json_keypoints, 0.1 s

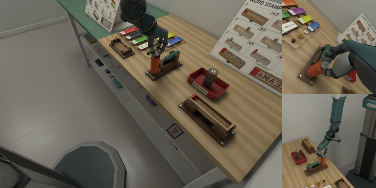R 539 -233 130, 0 1 -100, 88 -47 0, 18, tips 10 31 124, 30 61 125, 11 66 125. Base. Camera 44 -433 502, 55 31 -78, 48 -88 -1
{"arm": {"points": [539.0, -233.4, 250.4, 522.2, -223.8, 130.4, 555.7, -241.6, 130.3], "thumb": [9.6, 30.6, 124.2], "index": [29.5, 61.3, 125.1], "middle": [11.4, 65.6, 125.1]}, "base": [0.0, 0.0, 0.000]}

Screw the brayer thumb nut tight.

{"arm": {"points": [538.8, -233.4, 250.2, 528.1, -227.0, 130.2, 549.3, -238.2, 130.2], "thumb": [19.1, 46.0, 119.8], "index": [24.1, 54.4, 122.6], "middle": [8.5, 55.6, 121.6]}}
